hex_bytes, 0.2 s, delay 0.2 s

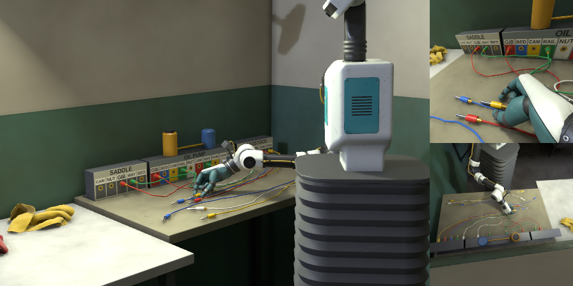R -62 608 2089, -47 71 -52, -72 3 69, 12, tips 15 28 125, 15 66 126, 7 44 74, -10 40 66, -21 39 59. Base. Camera 1442, 0 20 98, 100 1 0

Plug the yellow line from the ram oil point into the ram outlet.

800800800800800800FFF7FD8337F68007C57F8800800800800800800800800800800800800
